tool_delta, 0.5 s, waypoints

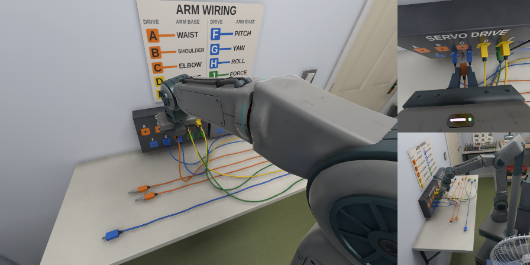R -83 331 457, -16 87 47, 94 -1 35, 15. Base. Head 6 36. Camera 463, 0 58 81, 100 0 0

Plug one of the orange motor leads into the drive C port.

R514501507500501502485 B500500500
